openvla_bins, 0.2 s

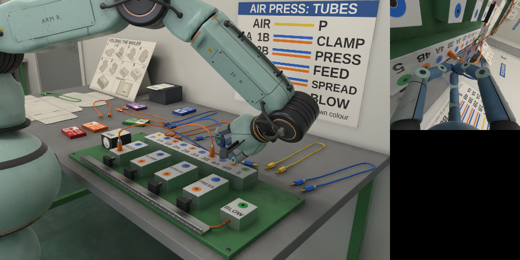R 77 33 852, -42 23 88, -9 -97 21, 9, tips 0 -17 147, 11 0 144, -9 3 144. Base. Camera 406, 0 -94 -34

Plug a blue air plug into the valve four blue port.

128 132 128 131 127 130 0 128 128 128 128 128 128 128 128 128 128 128 128
